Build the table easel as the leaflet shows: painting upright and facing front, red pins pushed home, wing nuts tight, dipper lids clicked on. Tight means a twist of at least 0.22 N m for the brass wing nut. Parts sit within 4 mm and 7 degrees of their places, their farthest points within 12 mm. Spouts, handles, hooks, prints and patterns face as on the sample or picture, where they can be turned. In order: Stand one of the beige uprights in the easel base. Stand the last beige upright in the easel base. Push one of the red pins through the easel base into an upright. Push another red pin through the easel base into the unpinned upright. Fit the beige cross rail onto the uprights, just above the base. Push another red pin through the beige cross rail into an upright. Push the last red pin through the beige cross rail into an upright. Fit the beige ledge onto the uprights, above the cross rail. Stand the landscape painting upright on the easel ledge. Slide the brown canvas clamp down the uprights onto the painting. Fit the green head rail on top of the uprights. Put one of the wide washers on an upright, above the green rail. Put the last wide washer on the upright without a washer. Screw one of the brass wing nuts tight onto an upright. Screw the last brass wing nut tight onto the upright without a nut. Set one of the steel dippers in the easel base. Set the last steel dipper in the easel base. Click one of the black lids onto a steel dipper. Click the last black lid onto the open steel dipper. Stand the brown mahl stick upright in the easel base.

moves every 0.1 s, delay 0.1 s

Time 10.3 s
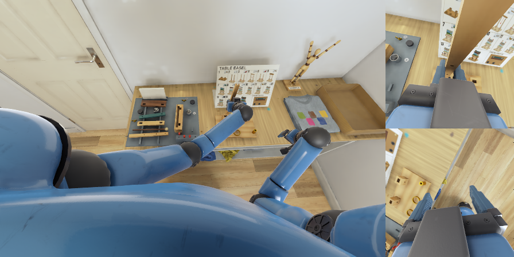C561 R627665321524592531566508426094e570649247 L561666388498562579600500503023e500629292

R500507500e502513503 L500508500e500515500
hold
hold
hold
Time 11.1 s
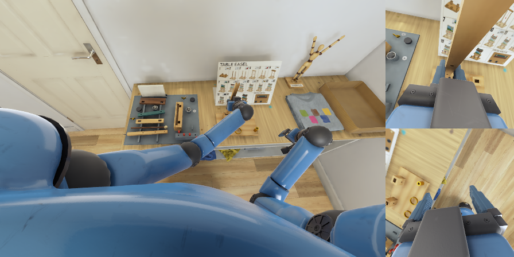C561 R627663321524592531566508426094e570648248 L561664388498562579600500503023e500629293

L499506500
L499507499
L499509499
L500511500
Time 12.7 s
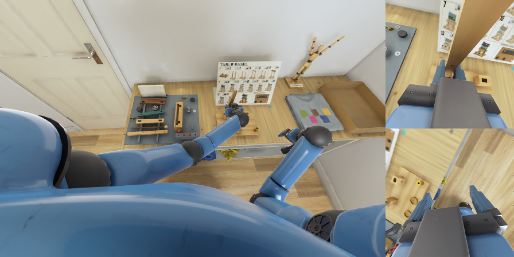C561 R627663321524592531566508426094e571649249 L562678389498560580600500503023e501628294

L499503500
L499501500499500500521
L499500500
hold
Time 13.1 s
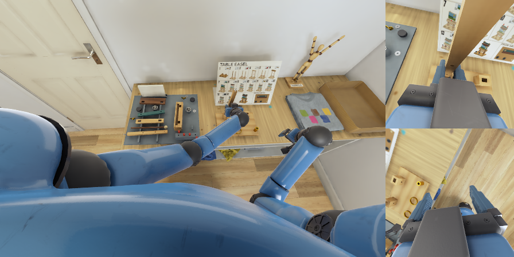C561 R627663321524592531566508426094e570648248 L561678388498561579600500503023e500628293

hold
hold
hold
L500499498
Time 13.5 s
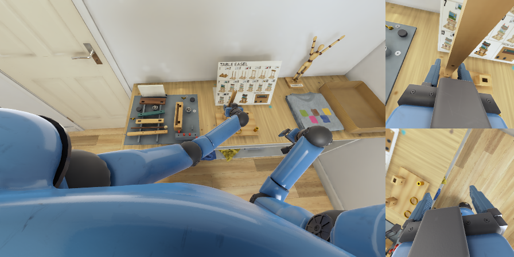C561 R627663321524592531566508426094e570648248 L561678388498561579600500503044e500629293

L500498493
L500496486
L500493475
L499491467499500500500
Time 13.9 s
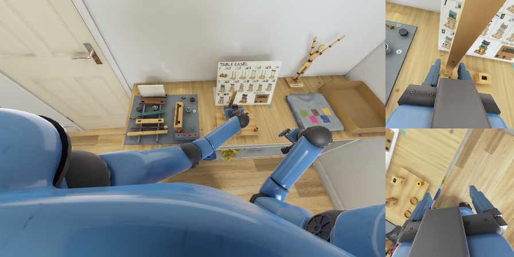C561 R627663321524592531566508426094e570648248 L561677385498561579600500503044e499630291

L491493466497498497500
L481496472494496494493
L470502486491493491500
L462506500489491489500
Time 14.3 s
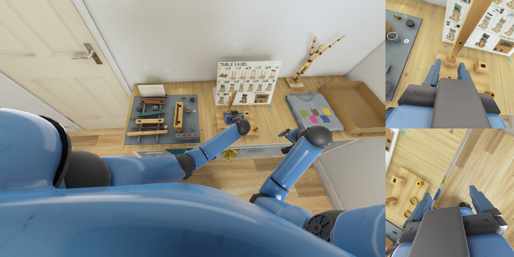C561 R627663321524592531566508426094e570649248 L557674372499565576600495505044e491638282

L459506506489491488500
L460505506489491488500
L461504504489490488500
L461502503489490488500
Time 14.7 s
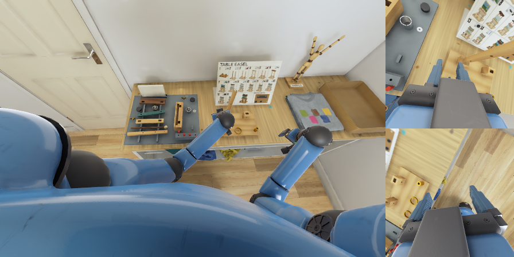C561 R627663321524592531566508426094e570648248 L542676372502575566597482519037e481643281

L462501501489490488500
L462501500489489489500
R500500500 L462502499489488490500
L462502498489488490500
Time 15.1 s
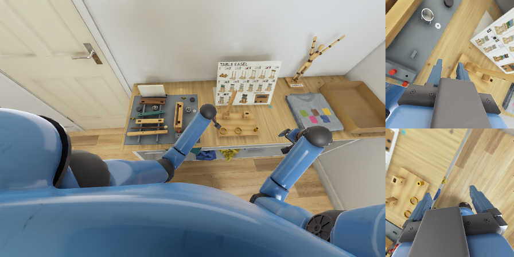C561 R627663321524592531566508426094e570649248 L525677373508584553588469537037e472645280

L462502497489489489500
L462503497490489489500
L463505497490489489500
L463507497491489488500
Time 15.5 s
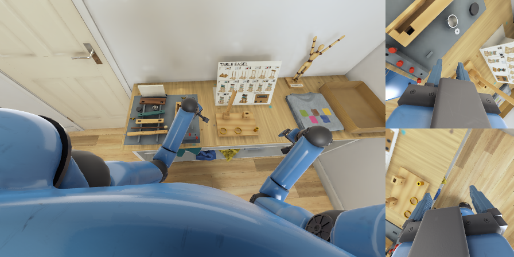C561 R627663321524592531566508426094e570648248 L506678372515591539572463559037e465647279

L463507497492489487500
L464509498493489486500
L465509499495489486500
L465510498496488486500
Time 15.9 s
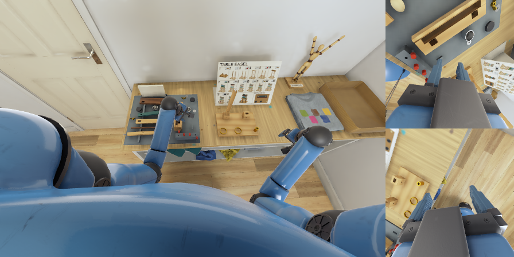C561 R627663321524592531566508426094e570648248 L490681371528591531552459575037e458648277

L464511498496488486500
L464511498495488487500
L463511498494488487500
L462512496493488487500
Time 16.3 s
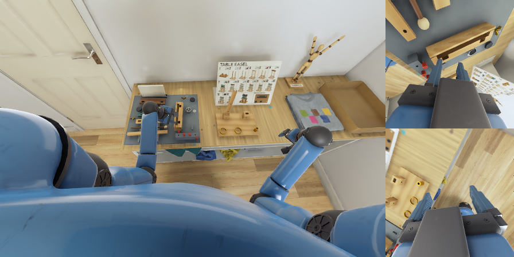C561 R627663321524592531566508426094e570648248 L474686370542585531528455585037e453649273

L462511493491490488500
L463509491489491488500
L463507489488492489500
L465505486486494489500
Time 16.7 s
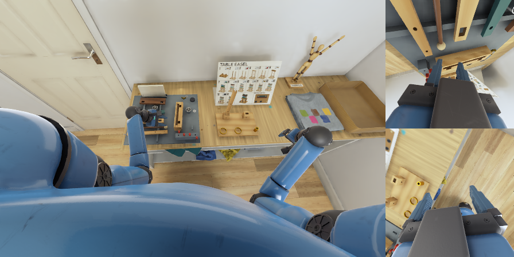C561 R627663321524592531566508426094e570648248 L460690367552581528508462592037e449648274

L466502484485496489500
L467502483485498489500
L469503482486499490500
L473504482488499491500
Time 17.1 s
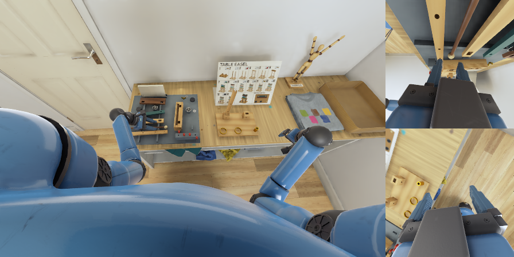C561 R627663321524592531566508426094e570648248 L442692360566574515494485599037e441646281

L483508487492500494500
L492511494496500497500
L498508498498500499500
hold
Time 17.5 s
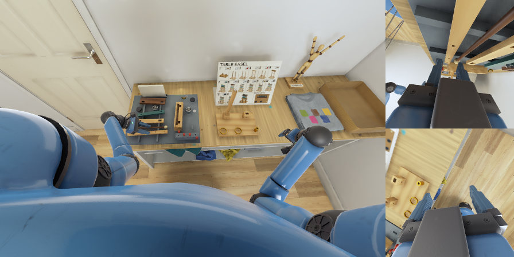C561 R627663321524592531566508426094e571648248 L434696355573568506493499600037e435644285

hold
hold
L500504499
L500509499
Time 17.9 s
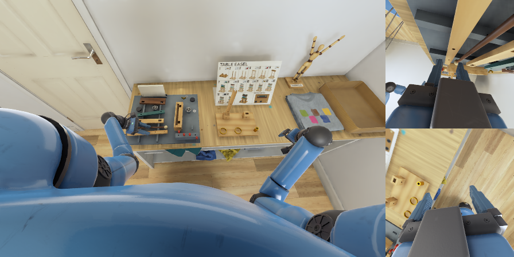C561 R627663321524592531566508426094e570648248 L434696355573568506493499600037e435644285

L499514499
L499518499499500500500
L500515500
L500510500
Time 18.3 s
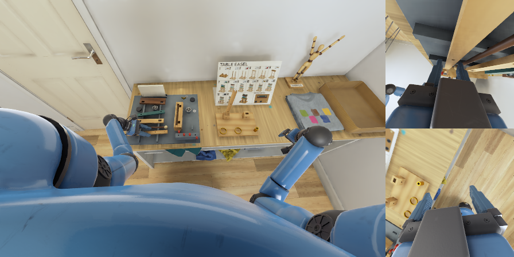C561 R627663321524592531566508426094e570648248 L434702354573568505493500600037e434643286

L500506500
L500503500
hold
hold
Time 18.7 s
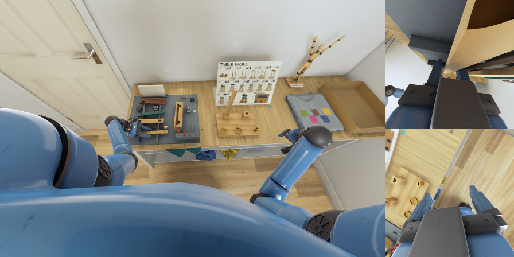C561 R627663321524592531566508426094e570648248 L434706354573568505493500600037e433642287

L500500500500500501463
hold
hold
hold
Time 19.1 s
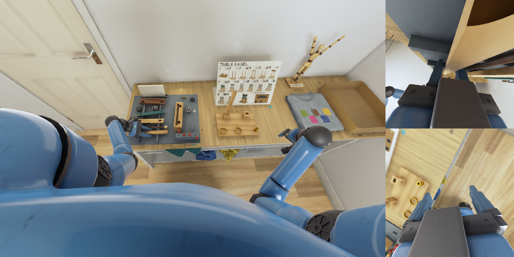C561 R627663321524592531566508426094e570648248 L434706354572569505493500600026e434643287

hold
hold
L500498500
L500493500
L500487500
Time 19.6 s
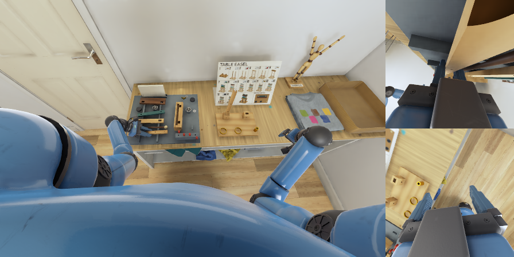C561 R627663321524592531566508426094e570648248 L434706354572569505493500600023e434643287

L501478502502500500500
L503471505505500501500
L507473510510499504500
L510479515514498506500
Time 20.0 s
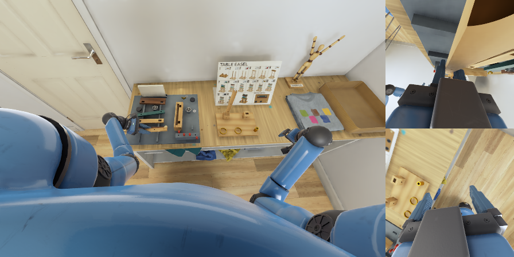C561 R627663321524592531566508426094e571648248 L435697355572569508493496600023e436644284

L513484517516499507500
L515486516516500508500
L518486514516501508500
L521485513515502509500
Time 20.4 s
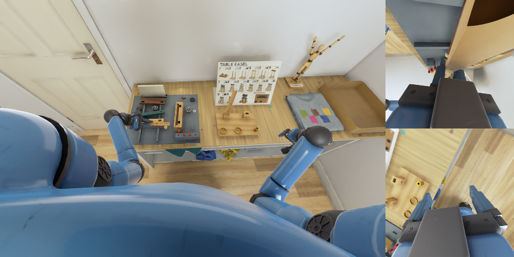C561 R627663321524592531566508426094e570648248 L440689362563573525493473596023e442647278

L526484510514504510500
L530483506512507511500
L533484503510509512500
L534486500508510513500
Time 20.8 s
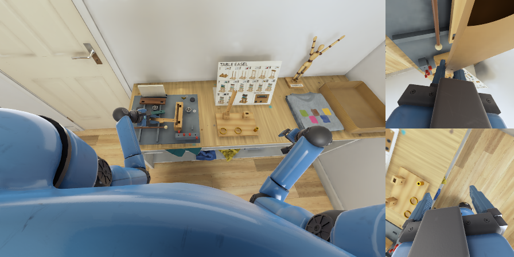C561 R627663321524592531566508426094e570648248 L451682367554576537505454588023e448649271

L535489497505511513500
L534491496504512513500
L533493495503512513500
L533493494502511513500
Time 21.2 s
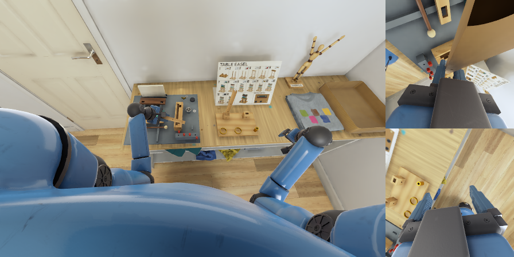C561 R627663321524592531566508426094e570648248 L466677366543583536530449581023e452649269

L532494493502511513500
L532494493503511514500
L532494494504511514500
L532494495504511513500
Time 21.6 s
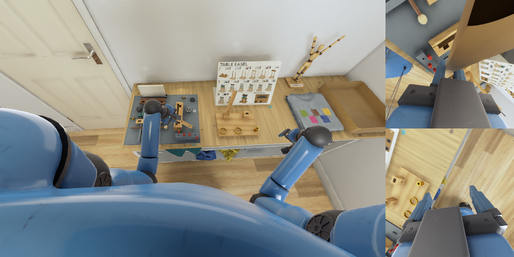C561 R627663321524592531566508426094e570648248 L479675364533589533550454573023e455649269

L532494496505511512500
L533493497507511512500
L533494498508511512500
L533494498508512511500
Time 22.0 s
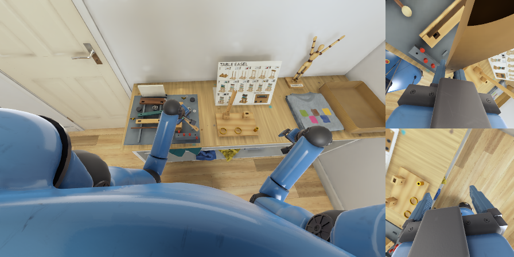C561 R627663321524592531566508426094e570648248 L495672361518591536572462558023e459649271

L534494498508512511500
L535494498508511511500
L535494499509511510500
L535494499509512510500
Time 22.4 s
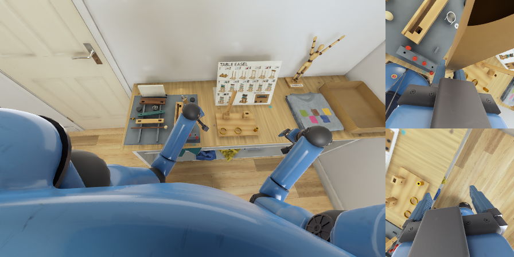C561 R627663321524592531566508426094e570648248 L510669361509589545587471540023e464648273

L535495498509512510500
L535495497509511510500
L536495497509511511500
L535495497509511511500
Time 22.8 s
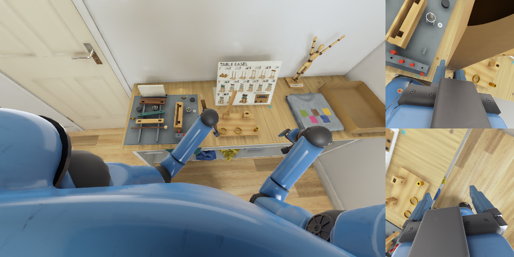C561 R627663321524592531566508426094e570648248 L526667360505583556596481520023e471647274

L532496497509509511500
L527496497508508510500
L519497497505506507500
L512498498503503504500
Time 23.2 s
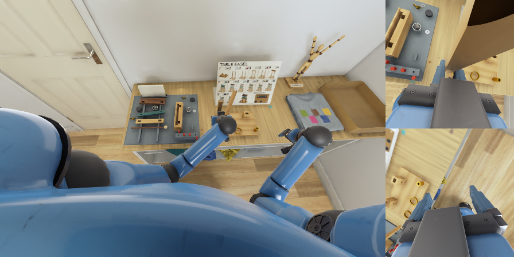C561 R627663321524592531566508426094e570648248 L540665359500575566600496504023e479645275

L505499499
hold
hold
hold
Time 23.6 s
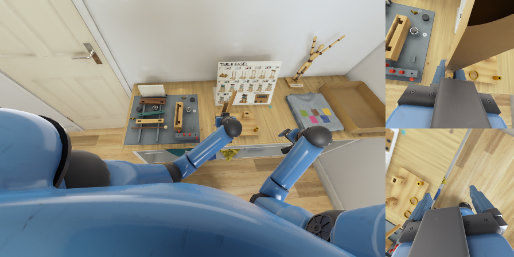C561 R627663321524592531566508426094e570648248 L543665358499573568600500502023e481644275

B500499500
B502493500
B507481501
B511467501
B515455501
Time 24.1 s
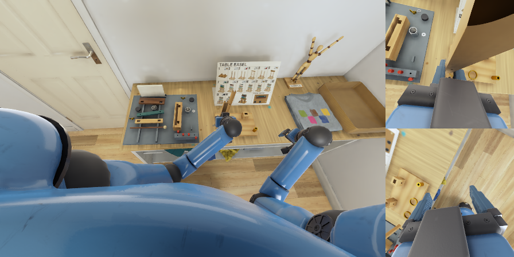C561 R628662321525592531566507426094e573648248 L544665359499573568600499502023e483644275

B517447501
L505500500500500501500 B519444502
B518445502
B517449502
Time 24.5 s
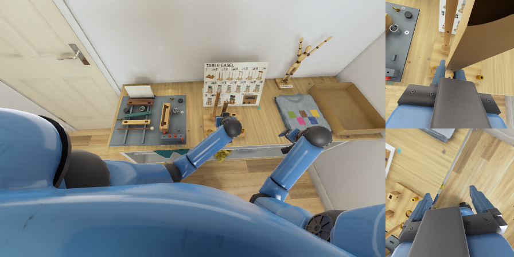C561 R627664321524592531566508426094e569648248 L543665358499573568600500502023e480644275

B514457501
B511467501
B507480501
hold
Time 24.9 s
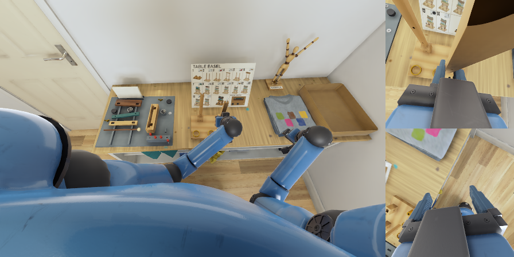C561 R627664321524592531566508426094e569648248 L543665358498573568600501502023e480644275

hold
hold
hold
hold
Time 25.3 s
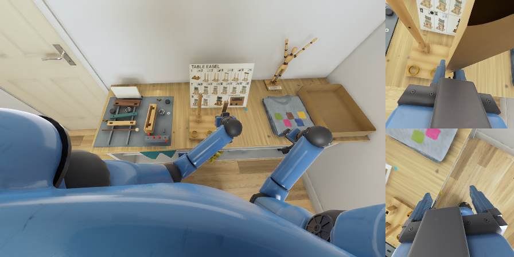C561 R627663321524592531566508426094e570648248 L543665358499573568600500502023e481644275

hold
hold
hold
hold
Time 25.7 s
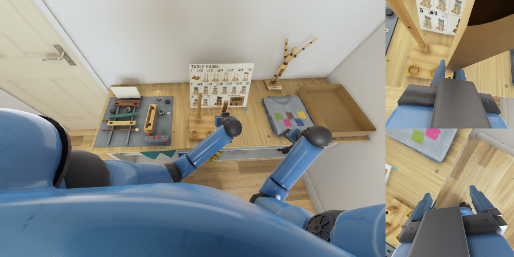C561 R627664321524592531566508426094e569648248 L543665358499573568600500502023e480644275

hold
L501499504
L503499510
L505498519
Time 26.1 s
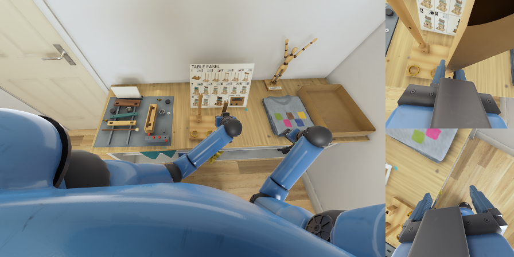C561 R628663321524592531566508426094e571648248 L544665359499573568600500502023e482644275

L506497527
L506496536
L507497540
L506496536
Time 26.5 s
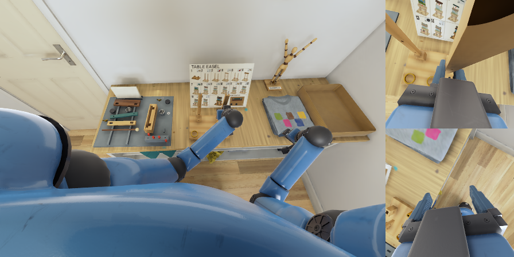C561 R627663321524592531566508426094e570648248 L546664371498573568600500502023e486640282

L505496527
L503501515
L501505505
L500505500
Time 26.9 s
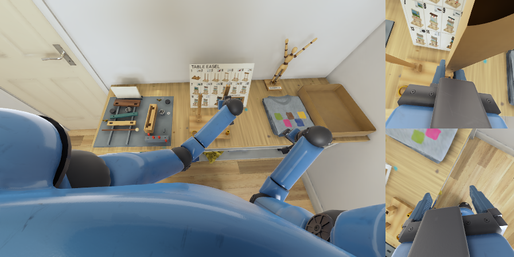C561 R627663321524592531566508426094e570648248 L548663383499573568600500502023e491635290

hold
hold
hold
hold
L501503499
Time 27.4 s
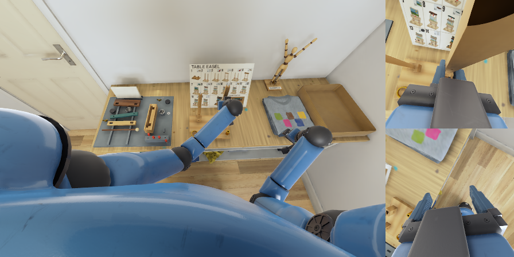C561 R627663321524592531566508426094e570648248 L548665383499573568600500502023e491635290

L502506499
L501509499501500500500
L500510500
L500513500
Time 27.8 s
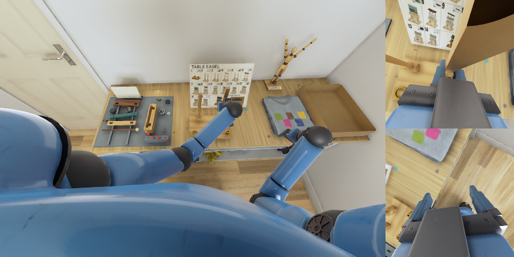C561 R627663321524592531566508426094e570648248 L549667383499573569600500502023e491636290

L500519499
L500523500
L500524500
L499522500499500499500
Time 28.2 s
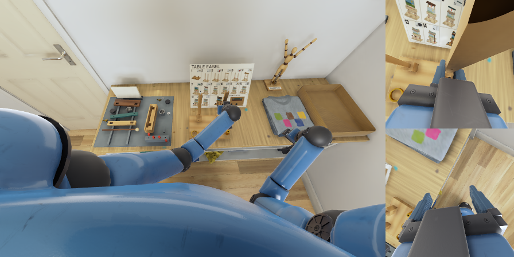C561 R627663321524592531566508426094e571649248 L549674383499572569600500502023e491636290

L499518500
L500511500
L500510499
hold
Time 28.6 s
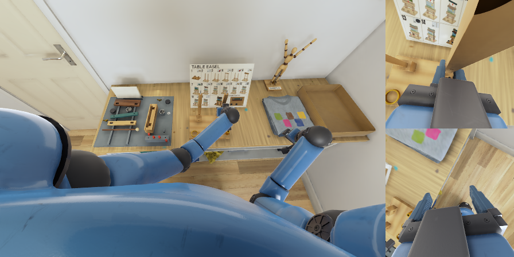C561 R628663321524592531566508426094e571649249 L549678384499571570600499502023e490636290

hold
L499508500
L499505500
L499503500
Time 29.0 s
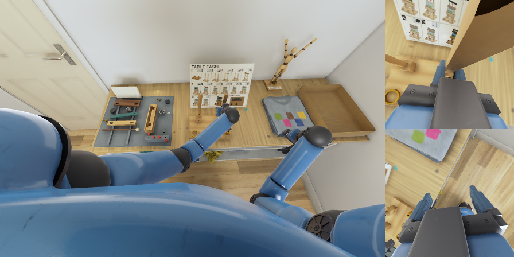C561 R627663321524592531566508426094e571649249 L549678384499572570600499502023e490636290

L500500500498500500521
hold
hold
hold
